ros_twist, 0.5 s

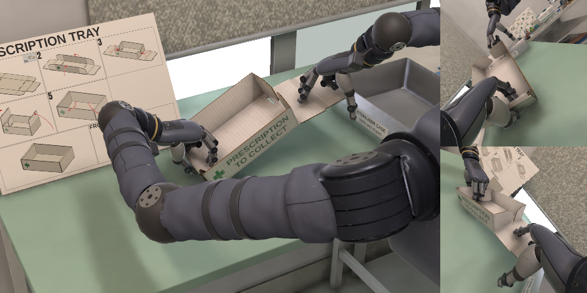R 522 -99 139, 5 2 -100, 93 37 6, 96, tips 15 -12 123, 24 104 125, 6 107 125, -10 41 67, -22 39 60. L 603 163 39, -3 -33 -94, 10 94 -33, 23, tips 15 -31 123, 23 -68 125, 6 -69 126, -10 -43 58, -22 -41 53. Base. Camera -473 782 882, 72 -44 -54, -53 -84 -1

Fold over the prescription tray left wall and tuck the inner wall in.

right_twist: {linear: {x: 0.000, y: 0.000, z: 0.000}, angular: {x: 0.00, y: 0.00, z: 0.00}}
right_gripper: {position: 0.096}
right_thumb: {thumb_x: 0.000, thumb_y: 0.000, thumb_z: 0.000}
right_index: {index_x: 0.000, index_y: 0.000, index_z: 0.000}
right_middle: {middle_x: 0.000, middle_y: 0.000, middle_z: 0.000}
right_ring: {ring_x: 0.000, ring_y: 0.000, ring_z: 0.000}
right_little: {little_x: 0.000, little_y: 0.000, little_z: 0.000}
left_twist: {linear: {x: -0.002, y: -0.011, z: 0.003}, angular: {x: 0.45, y: -0.04, z: -0.01}}
left_gripper: {position: 0.027}
left_thumb: {thumb_x: -0.007, thumb_y: 0.063, thumb_z: 0.024}
left_index: {index_x: 0.003, index_y: -0.035, index_z: 0.010}
left_middle: {middle_x: 0.001, middle_y: -0.046, middle_z: 0.020}
left_ring: {ring_x: 0.000, ring_y: -0.001, ring_z: 0.003}
left_little: {little_x: -0.001, little_y: 0.000, little_z: 0.001}
cmd_vel: {linear: {x: 0.000, y: 0.000}, angular: {z: 0.000}}
